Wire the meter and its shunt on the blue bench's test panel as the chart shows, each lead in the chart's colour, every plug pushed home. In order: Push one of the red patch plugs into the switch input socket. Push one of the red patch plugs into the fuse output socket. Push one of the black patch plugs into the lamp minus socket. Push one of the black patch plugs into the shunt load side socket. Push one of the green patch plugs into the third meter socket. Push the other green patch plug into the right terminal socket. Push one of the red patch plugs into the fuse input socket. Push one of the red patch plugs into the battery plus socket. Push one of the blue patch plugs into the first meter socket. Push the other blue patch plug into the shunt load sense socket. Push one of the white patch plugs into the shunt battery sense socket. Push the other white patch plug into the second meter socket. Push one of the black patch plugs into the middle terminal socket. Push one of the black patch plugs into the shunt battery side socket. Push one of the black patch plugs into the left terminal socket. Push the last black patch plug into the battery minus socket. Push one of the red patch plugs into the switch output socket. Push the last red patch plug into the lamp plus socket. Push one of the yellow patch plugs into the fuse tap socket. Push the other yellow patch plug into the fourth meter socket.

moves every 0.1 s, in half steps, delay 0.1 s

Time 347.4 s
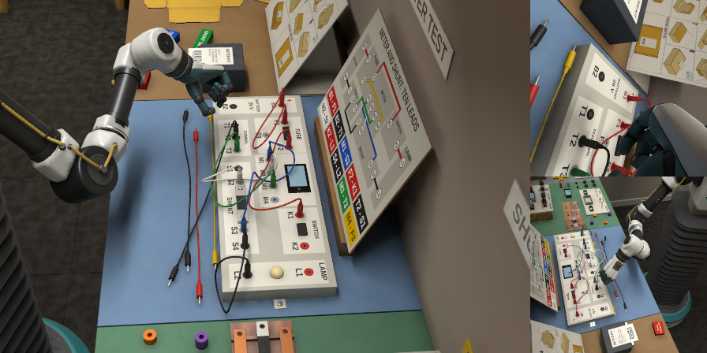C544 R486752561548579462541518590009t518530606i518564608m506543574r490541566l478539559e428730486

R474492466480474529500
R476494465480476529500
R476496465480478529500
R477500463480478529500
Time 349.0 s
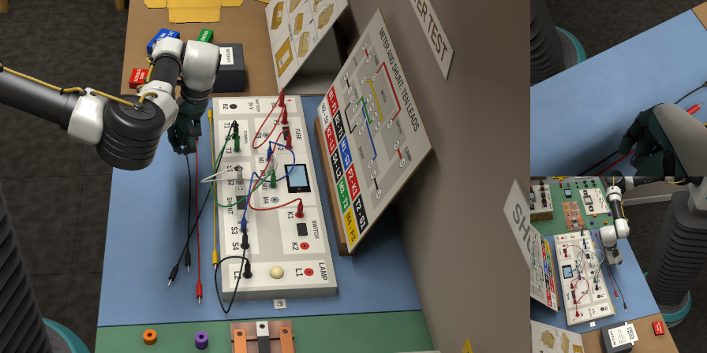C544 R469758528512582444447553566009t518530606i518564608m506543574r490541566l478539559e455686467

R482518429488478533500
R483518423488476533500
R485518420488476533500
R487518414491476534500
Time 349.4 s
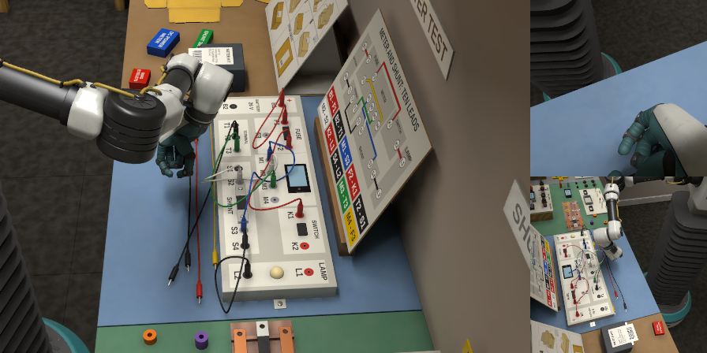C544 R465762515503579439427544553009t518530606i518564608m506543574r490541566l478539559e455682466

R490518412493476535500
R494518407498476534500
R503524406504476533500
R511528408512478530500
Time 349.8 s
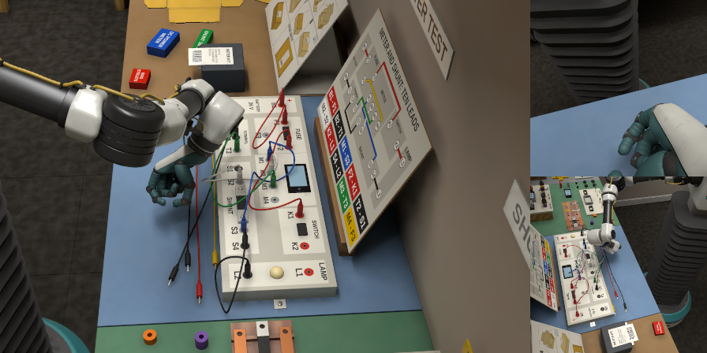C544 R464766497495576435411527538009t518530606i518564608m506543574r490541566l478539559e455683464

R516532419519480523500
R520530433522484517500
R517522452518488510500
R512514469513492506500
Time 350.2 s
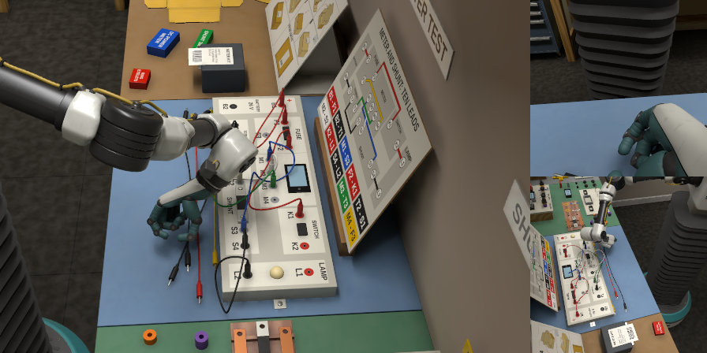C544 R467773481490582443404507527009t518530606i518564608m506543574r490541566l478539559e454683462

R503504486
R500498496
hold
hold
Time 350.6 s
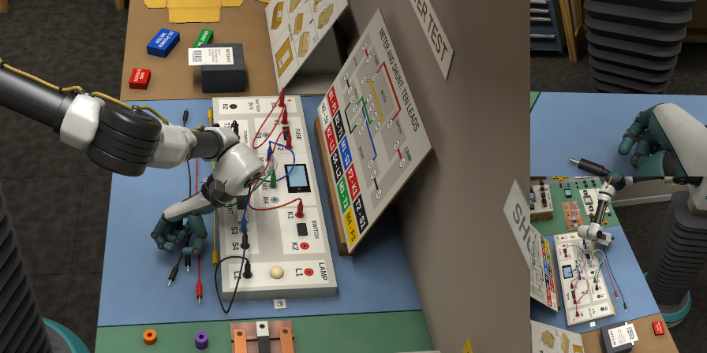C544 R469776477490585448403503524009t518530606i518564608m506543574r490541566l478539559e453684461

hold
hold
R496494500
hold
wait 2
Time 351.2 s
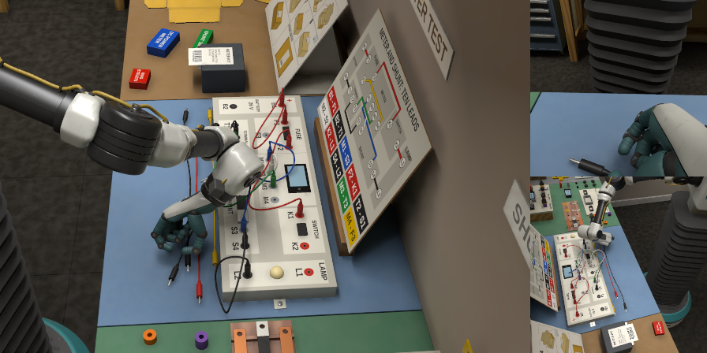C544 R469776477490584447403503524009t518530606i518564608m506543574r490541566l478539559e453684461

R488512481
R482528464
R485532465503500498500
R490526480504500495500
R477518498502500503500
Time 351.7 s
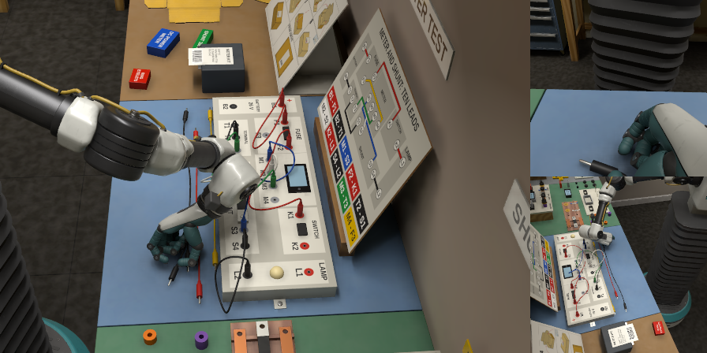C544 R467780473490585448403503524009t518530606i518564608m506543574r490541566l478539559e452685459

R460512508500502514500
R466504509497500514500
R483500506497500507500t499501500
hold
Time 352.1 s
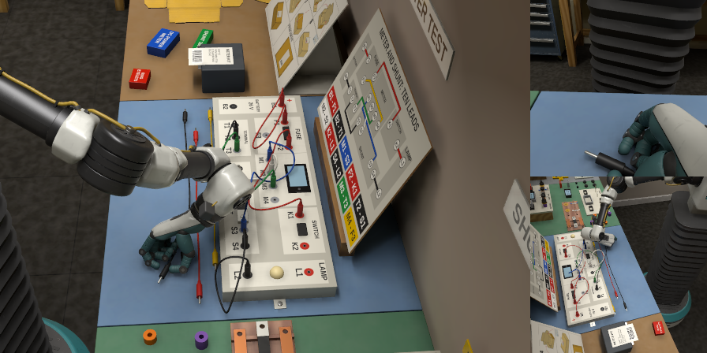C544 R462784473485584448403498524009t519530606i518564608m506543574r490541566l478539559e449691457

hold
Rt497501500
Rr500499500
hold
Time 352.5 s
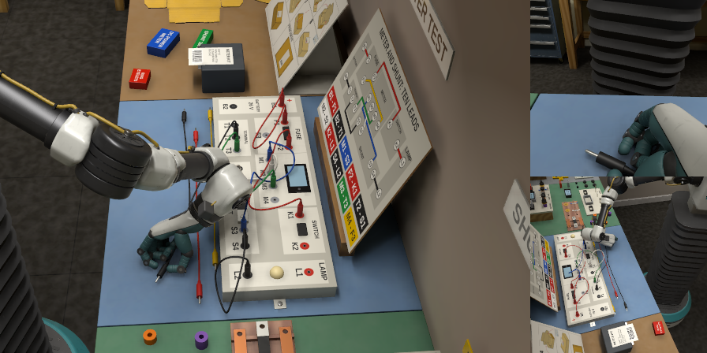C544 R461784473485584448403498524008t519530606i518564607m506543574r490541566l478539559e449692457

Rt497501500i500499500
Rt498505500i500495500
hold
Ri501495500
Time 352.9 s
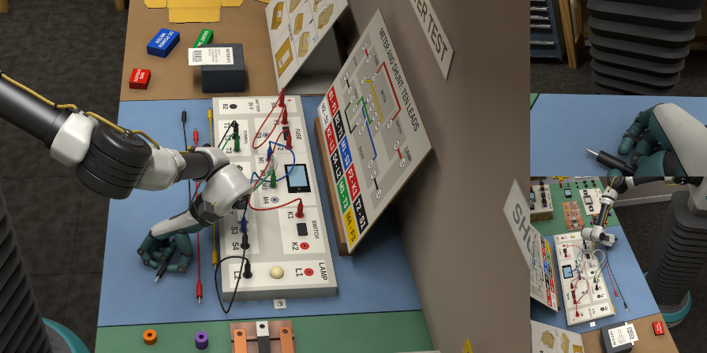C544 R462784473485584448403498524007t519531606i518563608m506543574r490540566l478539559e449692457

Ri501495500
Rt499498500i501495500
Rt499500499i500497499
Rt500505498i501494497m500500497r500501498l501500498
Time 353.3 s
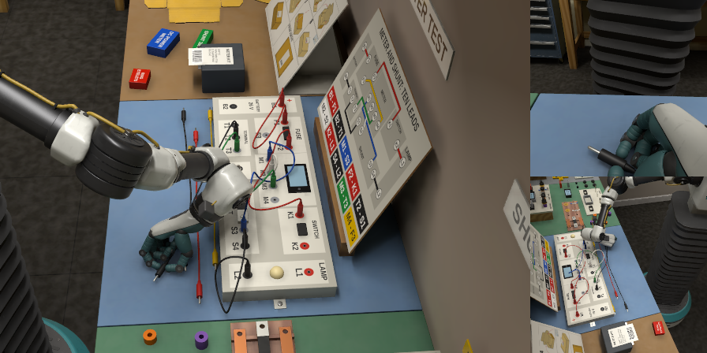C544 R462784473485584448403498524002t519534606i519558608m506543574r490540566l478539559e449692457

Rt500510496i502491495r500500497
Rm500500497r500500497l501500497
Rt500510496m500500497r500500497
R498492501m500500497r500500497l501500498
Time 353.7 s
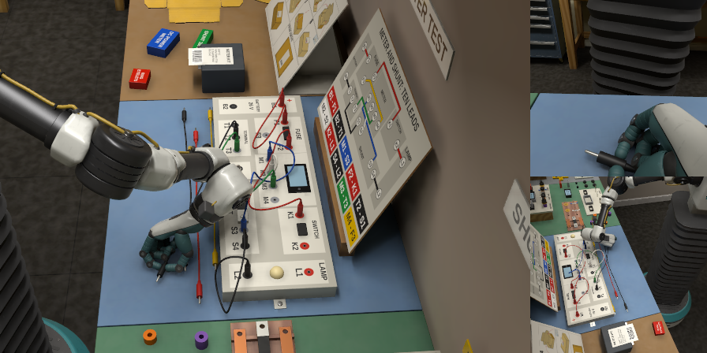C544 R462784473485584448403497524000t519535605i520556607m506543571r490540563l479539557e449693457

R498484501m500500497r500500497l500500498
R498476501i500491495m500500497r500500497l500500498
R497468502498500501500t500506497i499494497m500500497l500500498
R497466502496500505500t500503498i499496498m500500497r500501497l500501498
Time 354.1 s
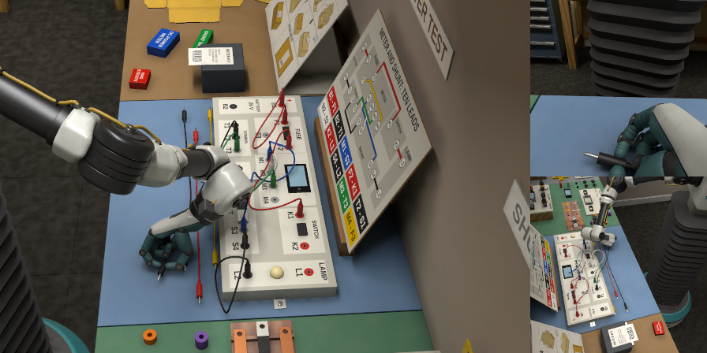C544 R462782473485584448403498524000t517535606i520556608m506544568r490540560l479539554e450689457

R498466501495500508500m500500497
R497474499495500508500m500501498l500501499
Rr500502499l500501499
hold
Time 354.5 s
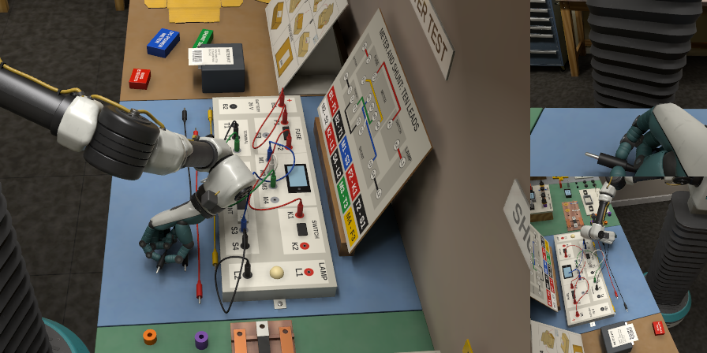C544 R461777473482582446403494524000t517535606i519556608m506544564r490541557l479540552e452684459

hold
hold
hold
hold
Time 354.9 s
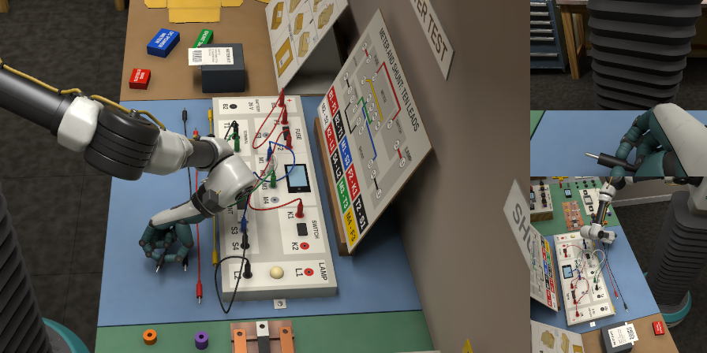C544 R461776473481582445403494524001t517535606i519556608m506544564r490542557l478541552e452685459

hold
hold
hold
hold
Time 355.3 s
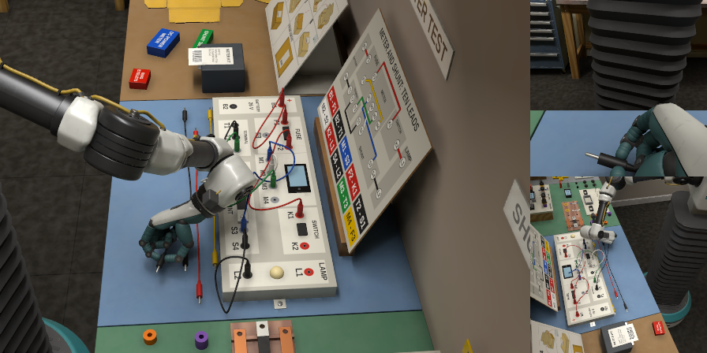C544 R461776473481582445403494524001t517535606i519556608m506544564r490542557l478541552e452685459

R496488512493504497500t501505498i501495497
R497478525484508493500t501508497i502492496
R496466543476514489500i502492495
R495458553473518486500t501509496r499501499
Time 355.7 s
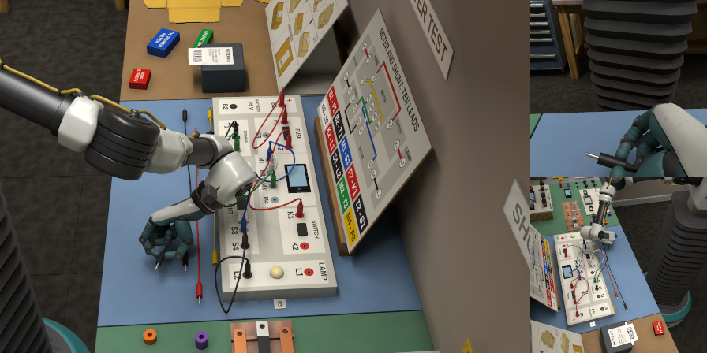C544 R461775474481579442404497527001t517535606i519556608m506544564r490542557l478541552e453685459

R499452562472520482500m500501499l500501499
R503452569473520479500
R508452577477520474500
R509452582482522471500
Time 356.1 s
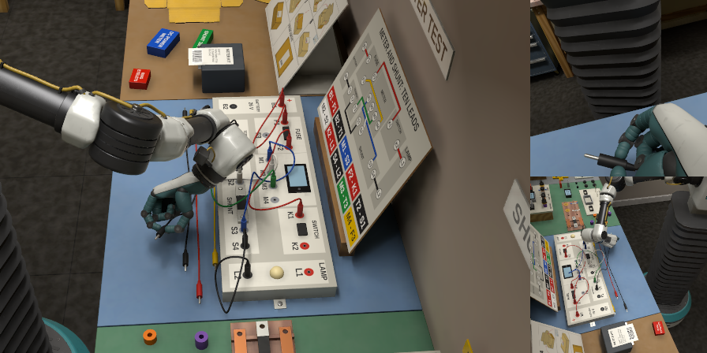C544 R462767485482570431408514538001t516535606i520556608m506545563r490543556l478542551e454685462

R513454581487522468500
R515456578491524466500
R518460574493524466500
R521462567496524467500
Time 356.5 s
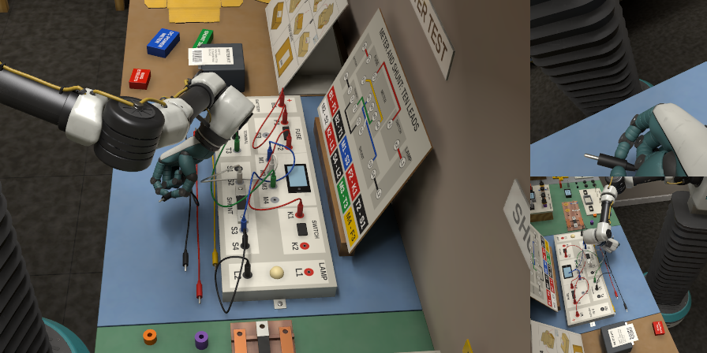C544 R464758501485566427420536548001t516535606i520556608m506545563r490543556l478542551e454685466

R521466560499524468500
R521468553499524468500
R521472548498524466500
R521476546499524468500
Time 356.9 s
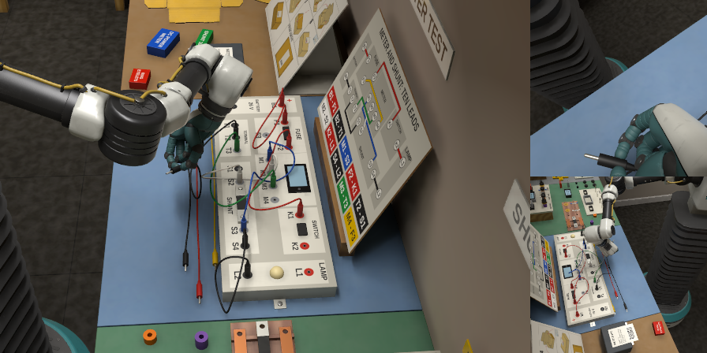C544 R469752513488568427439553559001t516535606i520556608m506545563r490543556l478542551e455685469

R523480540499524468500
R524482535500524467500
R526484531500524467500
R526486526500524467500
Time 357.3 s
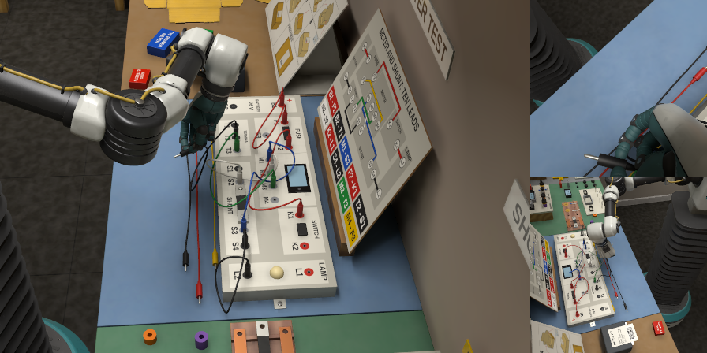C544 R474748522491570429463564567001t516535606i520556607m506545563r490543556l478542551e455686470

R525490525502526468500
R525492522502526468500
R527494521502524468500
R526496519503524467500
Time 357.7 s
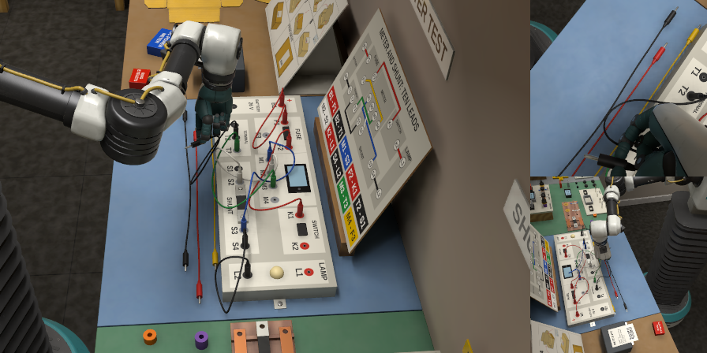C544 R480747527494572430490569572001t516535606i520556607m506545563r490543556l478542551e455687471

R525498517503524467500
R527500516503524467500
R524502516505524466500
R525504513506524468500t502510495i501491495
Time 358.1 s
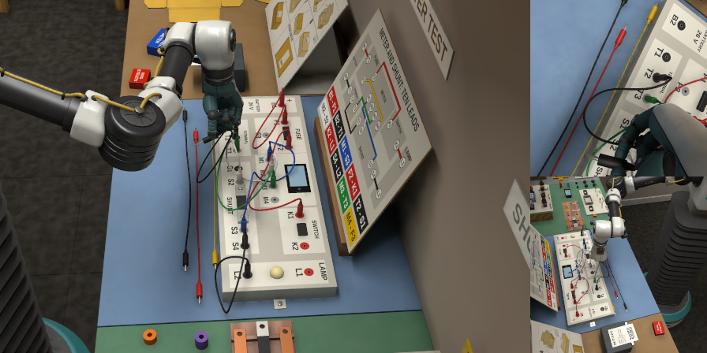C544 R486747531499574433517567573001t516535606i520556607m506545563r490543556l478542551e454692472

R525504513506524468500t502509496i500492496
R524506511506524468500
R521508511509524469500i501491495
R520510509509526469500
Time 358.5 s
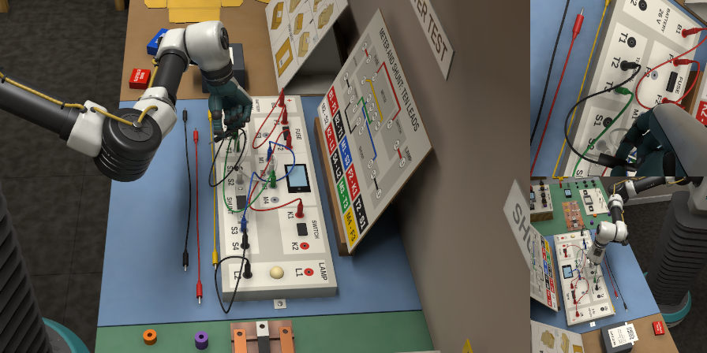C544 R491748533504576436542557570001t516535606i519556608m506545563r490543556l478542551e451699473

R519514507510526470500i502492496
R518516506510526470500i502491495
R517518504510526470500i502492496
R514518500510526470500
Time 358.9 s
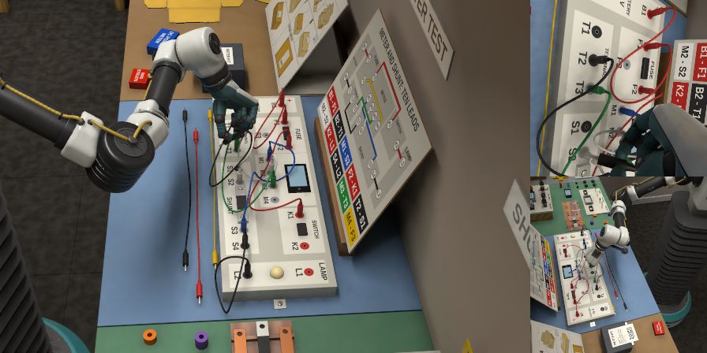C544 R496751535508580440565542564001t517535606i519556608m506545563r490543556l478542551e447707474

R513522499510524470500t502511495i501490495
R512524497510524468500t502509496i501491495
R508528495510524468500t502510495
R505528492512524469500t502512494i502489493
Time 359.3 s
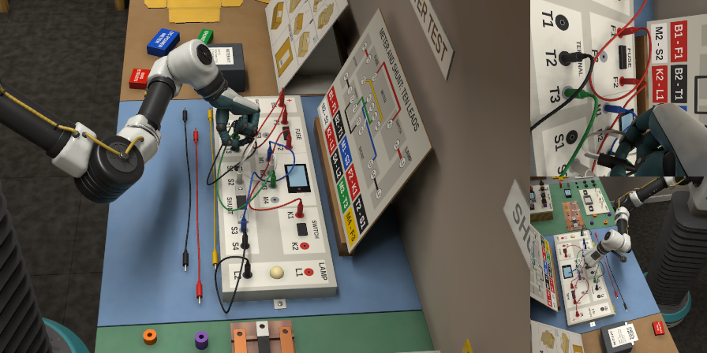C544 R499756535515581444581522554000t517535606i519556608m506545563r490543556l478542551e440716475

R503526493510520470500t502514493i501487492
R500522493507518474500t502509496i500491495
R500518496506512480500t502510495
R498510497503508486500t502509496
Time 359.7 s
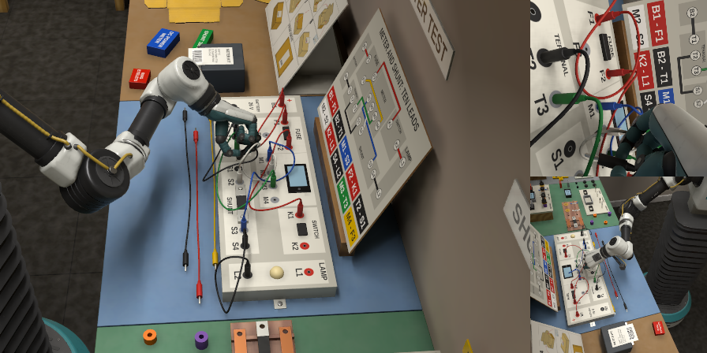C544 R501762534523582447591502542000t516535606i519556608m506545563r490543556l478542551e433724476

R497504499502504492500
hold
hold
hold
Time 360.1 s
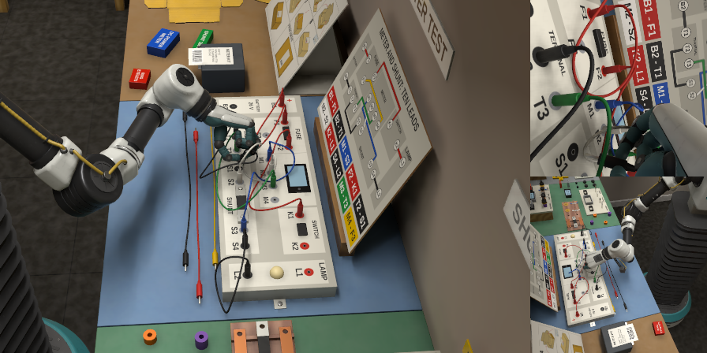C544 R501763534526581448592495538000t517535606i519556608m506545563r490543556l478542551e431727477

hold
R497498499
R499498498
hold
hold
R498498501
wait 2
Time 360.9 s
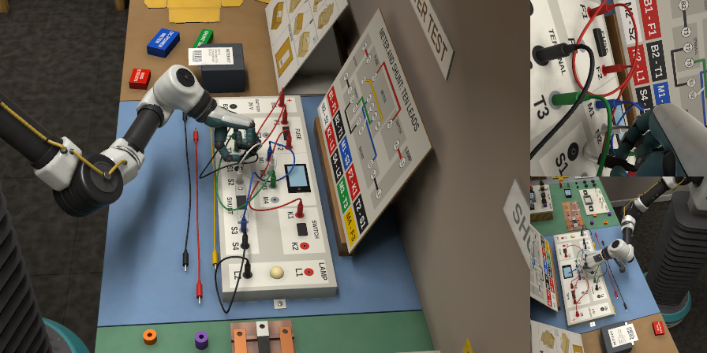C544 R501764533526581448592495539000t517535606i519556608m506545563r490543556l478542551e431727477

R501508497
R503520493
R504524491
R504516491
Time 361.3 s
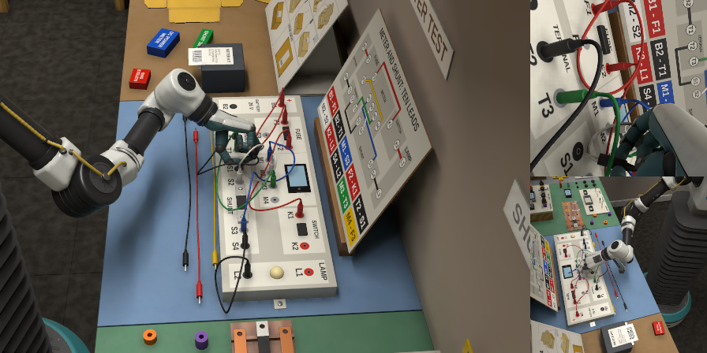C544 R501766533526581448592496538000t517535606i519556608m506545563r490543556l478542551e430727477

hold
R500502496t502510495
Rt502512494i502489494
Rt503513493i503487493
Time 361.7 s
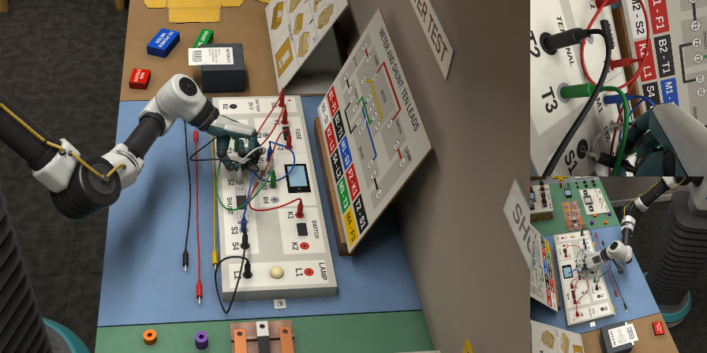C544 R502768531526581448592495538000t516535606i519556608m506545563r490543556l478542551e430727476

Rt503515492i503486491
Rt503517491i503484490
Rt504519489i504483488
hold
